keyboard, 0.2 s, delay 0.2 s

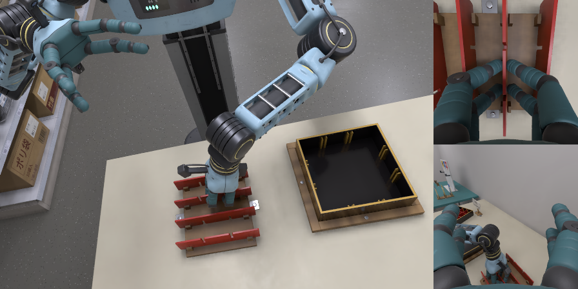R -210 264 343, 83 7 -55, -55 -2 -84, 112, tips 19 -66 131, 19 66 131, -19 66 131, -19 -66 131. L -118 641 306, -28 96 -3, -11 0 99, 2, tips 19 7 132, 19 -10 131, -19 -10 131, -19 9 131. Camera 687, -15 81 57, 98 18 0

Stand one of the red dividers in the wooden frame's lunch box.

L> d20 r26 w1 x2 thumb 0 -13 -6 index 0 18 -9 middle 0 18 -9 ring 0 -13 -9
